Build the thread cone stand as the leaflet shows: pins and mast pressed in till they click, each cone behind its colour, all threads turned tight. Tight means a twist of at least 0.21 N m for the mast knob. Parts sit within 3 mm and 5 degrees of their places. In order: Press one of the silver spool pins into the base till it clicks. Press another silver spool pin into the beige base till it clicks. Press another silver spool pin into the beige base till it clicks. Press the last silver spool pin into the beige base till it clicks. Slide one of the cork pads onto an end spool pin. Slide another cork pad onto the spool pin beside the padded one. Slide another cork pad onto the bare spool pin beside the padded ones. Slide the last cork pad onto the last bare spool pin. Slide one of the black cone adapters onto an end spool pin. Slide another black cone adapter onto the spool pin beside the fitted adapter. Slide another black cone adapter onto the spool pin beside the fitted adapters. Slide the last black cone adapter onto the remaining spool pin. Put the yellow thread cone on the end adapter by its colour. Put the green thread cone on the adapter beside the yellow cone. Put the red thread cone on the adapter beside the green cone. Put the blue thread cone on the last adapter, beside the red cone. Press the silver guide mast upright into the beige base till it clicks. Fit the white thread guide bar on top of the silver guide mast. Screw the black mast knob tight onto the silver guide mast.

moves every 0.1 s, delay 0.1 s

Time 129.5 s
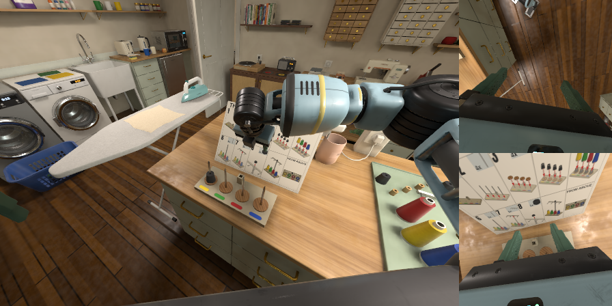C542 R525590357523587543586503449058e581534307 L392570273500600500414500448110e351546216

R554495501e543496481
R554495501
R554494501500500499500
R555496500
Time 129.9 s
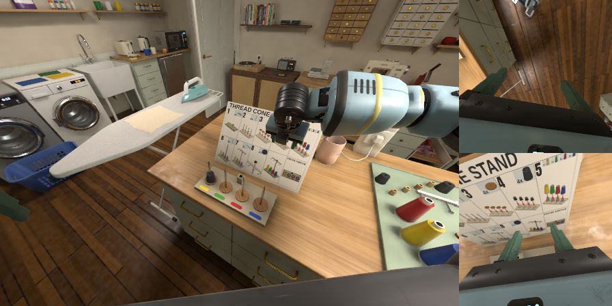C542 R549588358523587543586503449058e601533299 L392570273500600500414500448110e352546216

R554494501
R554494501499501499500e532501473
R554494500
R553494500
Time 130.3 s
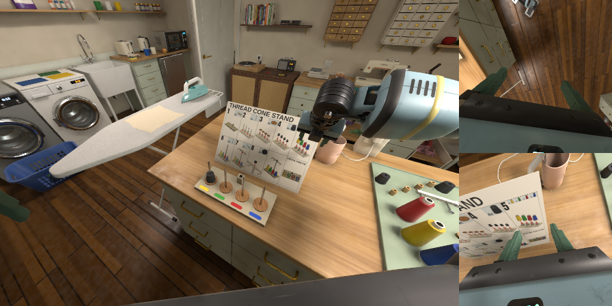C542 R573586358524587543586501449058e617535287 L392570273500600500414500448110e351546216

R554495501
R554495501
R554494501
R554494501e516505476
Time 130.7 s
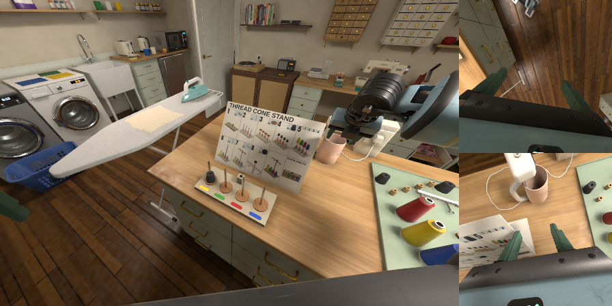C542 R597584358524587543586501449058e628538275 L392570273500600500414500448110e351546216

R554495501e513502478
R553494501
R554494501500500499500
R554496501
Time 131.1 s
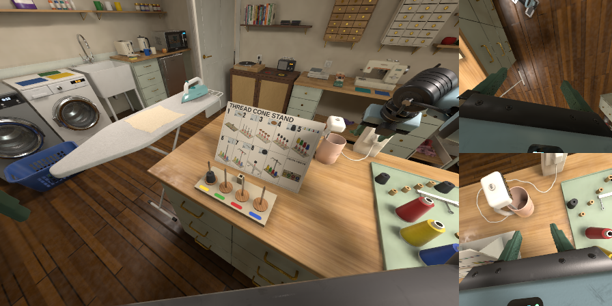C542 R621581359525587543586501449058e635540265 L392570273500600500414500448110e352546216

R554495501
R554496500500500500500
R553501500
R552507501
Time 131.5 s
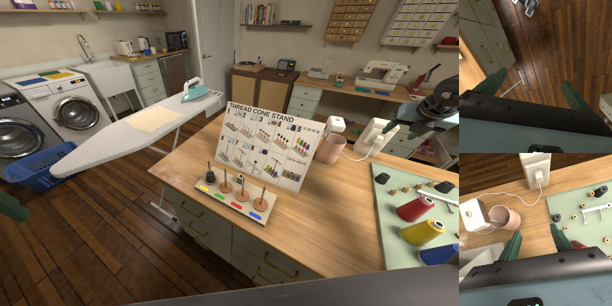C542 R646580359525587543586501449058e637543260 L392570273500600500414500448110e352546216

R548518501
R541530501
R529542501
R517550500e500508505
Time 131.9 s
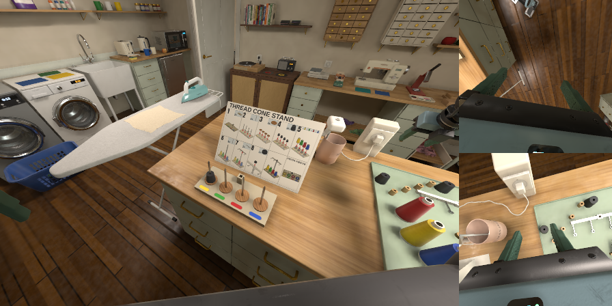C542 R666589359525587543586501448058e637545260 L392570273500600500414500448110e351546216

R507554500
R501553500500500500500
R499552499
R499550499
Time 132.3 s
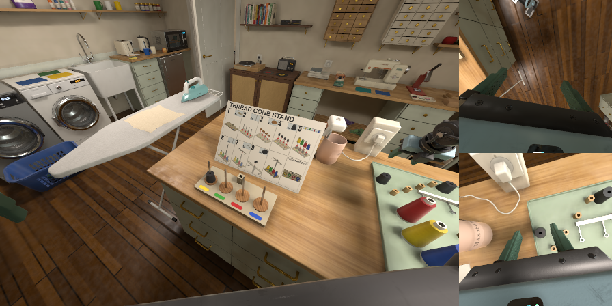C542 R669612359526587543586500448058e637549261 L392569273500600500414500448110e352546216

R500538499
R499525500
R499513500
hold
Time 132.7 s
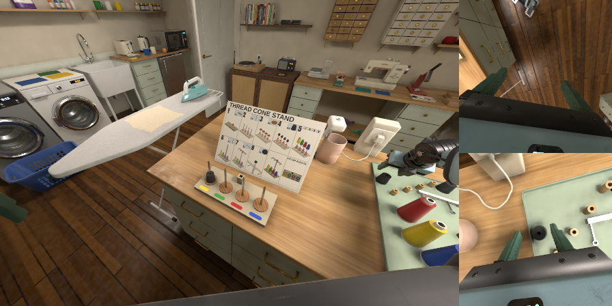C542 R669627359526586543586500448058e635553265 L392570273500600500414500448110e352545216

hold
hold
hold
R503507498
R504515497499499501500
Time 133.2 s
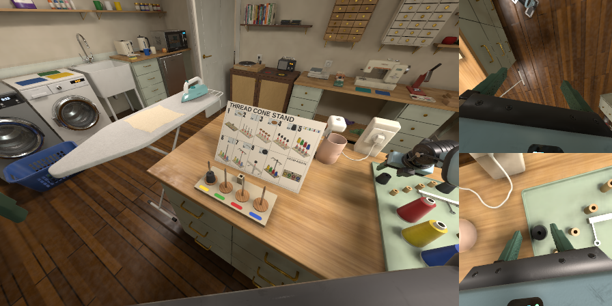C542 R669627359526586543586500448058e635554265 L392570273500600500414500448110e352545216

R503519498
R501519500500500500460
R499513500500500500460
R500505500500500500460
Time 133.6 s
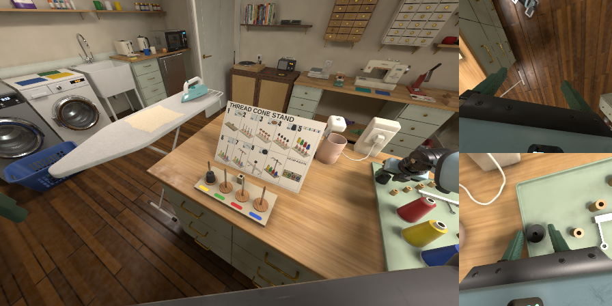C542 R670635358525587542586500449043e633557267 L392570273500600500414500448110e351545216

R500500500500500500463
hold
hold
R500498500
R500494500
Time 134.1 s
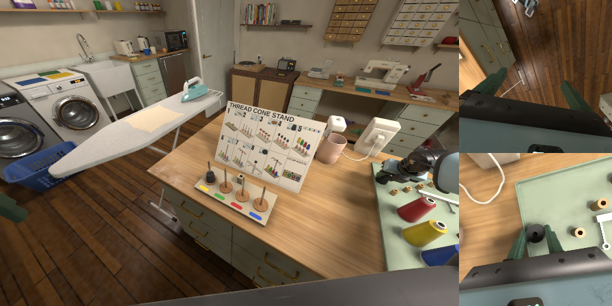C542 R670636358525587542586500449036e633557268 L392570273500600500414500448110e352545216

R501483500
R501470500
R500458500e506483489
R499450500
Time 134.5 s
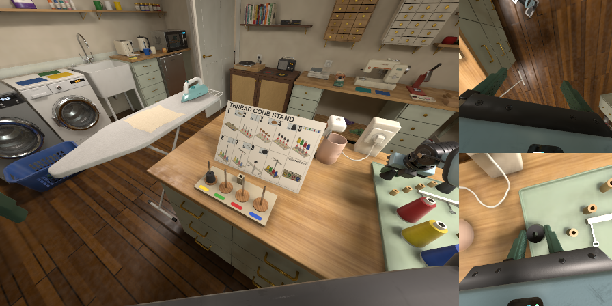C542 R670626358525587543586500449036e635554265 L392570273500600500414500448110e351546216

R496446501500500499500
R492448500
R482452499
R471458498500501500500
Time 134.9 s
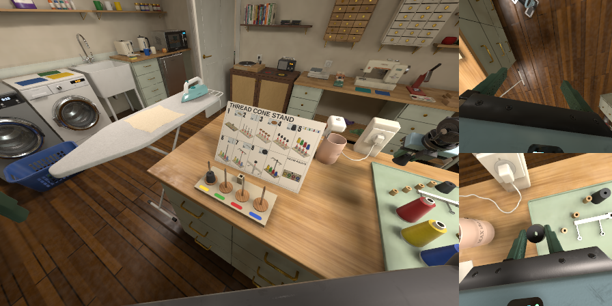C542 R667603358525587543586500449036e637548260 L392570273500600500414500448110e352546216

R460469498
R452479498500500500500
R448489497
R447495497500500500500e499495502
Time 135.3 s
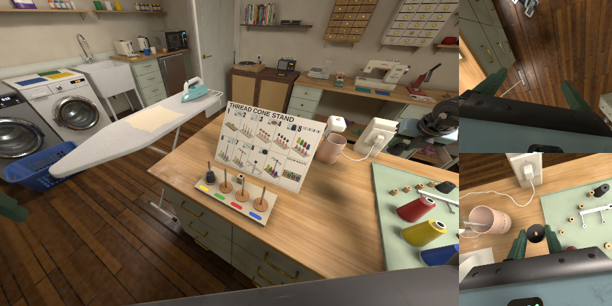C542 R648591357526587543586500449036e639546257 L392570273500600500414500448110e352546216

R446499497e497494507
R446500497e495495511
R446502496e494497514
R446501497e492494517
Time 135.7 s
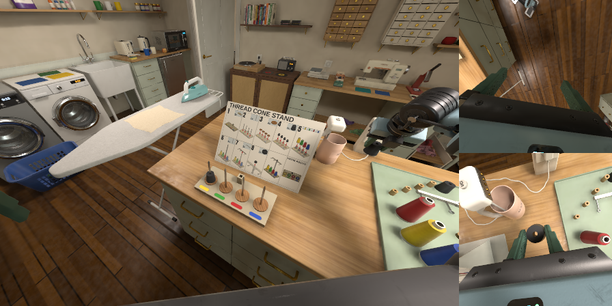C542 R625590356526587543586500449036e637544259 L392570273500600500414500448110e352546216

R446502497500500500500e491493518
R446500497e487492523
R446502496e485493525
R447501496e483492526
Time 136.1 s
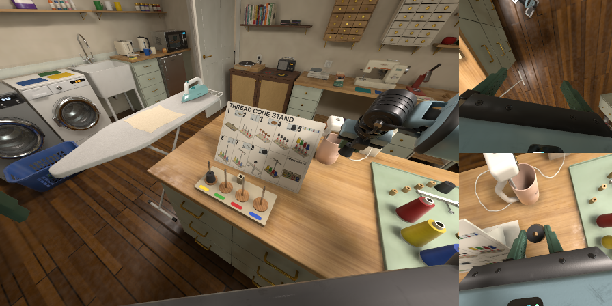C542 R600591354526587543586500449036e633541268 L392570273500600500414500448110e352546216

R447500497e480493528
R446501497500500500500e477492529
R446500497e473491530
R447501496e470492530
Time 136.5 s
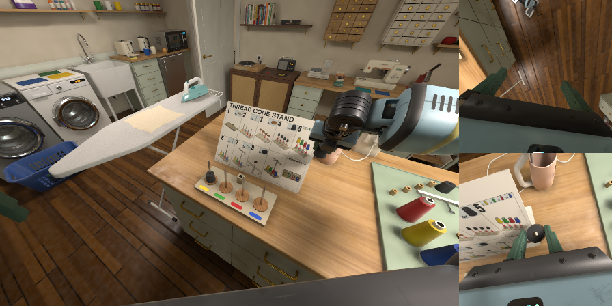C542 R576591353526587543586500449036e624538280 L392570273500600500414500448110e351546216

R446501496e468494529
R446500497501500501500e464494528
R447501497e461495527
R447502497e457497526
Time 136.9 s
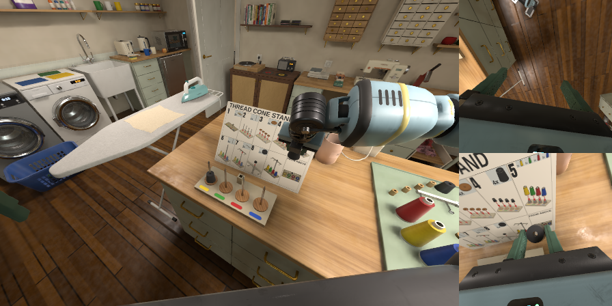C542 R553591351526587543586500448036e609535294 L392570273500600500414500448110e352546216

R446500497e456497523
R446499497e454497520
R447501496
R446501496
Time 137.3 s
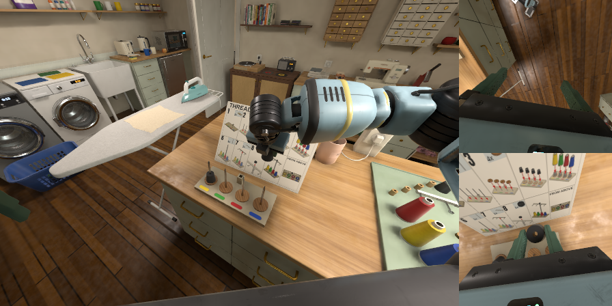C542 R529592350526587543586500448036e590533304 L392570273500600500414500448110e352546216

R446501497
R447502497
R450506497
R456512497
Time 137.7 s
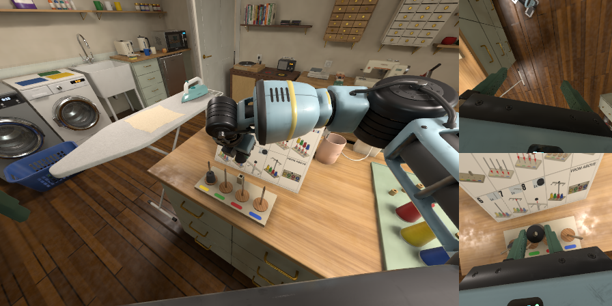C542 R505593349526587542586500448036e568535309 L392570273500600500414500448110e352546216

R472517498
R487518499e486506500
R497511500e495502500
hold
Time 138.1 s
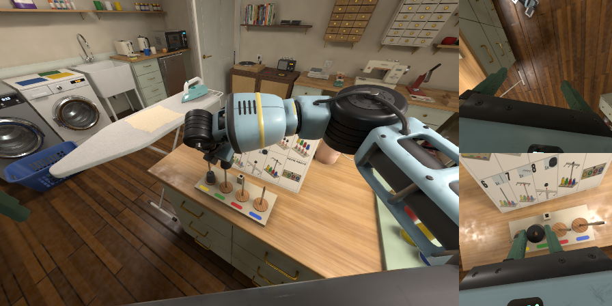C542 R494600348526587543586500448036e555539310 L392570273500600500414500448110e352546216

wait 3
R500500500
hold
hold
R499503497
R498508494
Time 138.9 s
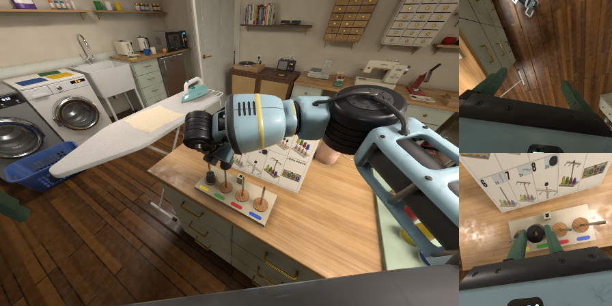C542 R494600348526587543586500448036e554539310 L392570273500600500414500448110e352546216

R499512496
R500515499
R500522500
R500531501
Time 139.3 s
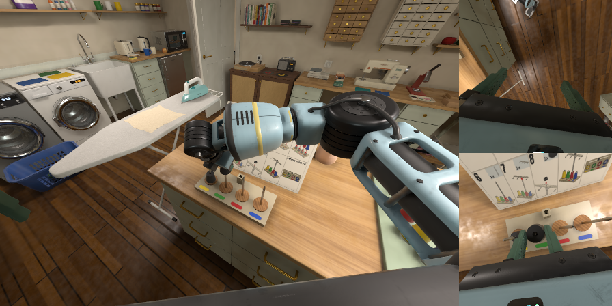C542 R494606346526587543586500448036e554541311 L392570273500600500414500448110e352546216

R500540501
R500544500
R500539500
R500529500
